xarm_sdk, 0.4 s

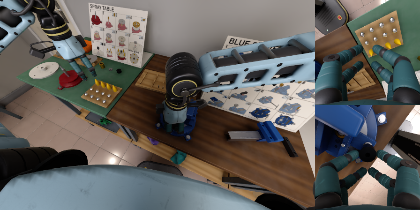R 291 -2 95, 0 0 -100, -95 -30 0, 31, tips 19 -23 130, 19 24 130, -19 8 126, -19 -9 127. L 399 350 181, 0 0 -100, 62 79 0, 16, tips 19 17 131, 19 -16 131, -19 -16 131, -19 16 131. Base. Camera 123 15 456, 55 10 -83, 19 -98 0
right.set_servo_cartesian([291.1, -2.2, 95.4, -179.9, -0.1, -72.6])
right.set_gripper_position(232)
right.move_thumb(18.6, -22.9, 130.0)
right.move_index(18.6, 23.8, 130.4)
right.move_middle(-18.6, 8.4, 126.5)
right.move_ring(-18.6, -8.8, 126.7)
left.set_servo_cartesian([399.4, 350.4, 181.0, -179.9, 0.1, 141.9])
left.set_gripper_position(122)
left.move_thumb(18.8, 16.6, 131.0)
left.move_index(18.6, -15.6, 130.7)
left.move_middle(-18.6, -16.0, 130.8)
left.move_ring(-18.6, 15.7, 130.9)
base.move(0.0, 0.0, 0.0)

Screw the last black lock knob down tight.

right.set_servo_cartesian([278.2, -16.0, 95.1, -180.0, -0.1, -14.0])
right.set_gripper_position(189)
right.move_thumb(18.6, -19.9, 131.0)
right.move_index(18.6, 22.2, 130.9)
right.move_middle(-18.6, 19.4, 130.6)
right.move_ring(-18.6, -18.8, 130.7)
left.set_servo_cartesian([399.3, 350.3, 181.2, -179.9, 0.1, 141.9])
left.move_thumb(19.3, 15.8, 131.1)
left.move_index(18.6, -16.0, 130.8)
left.move_middle(-18.6, -16.3, 130.9)
left.move_ring(-18.6, 16.1, 131.0)
base.move(-0.1, 0.0, 0.0)
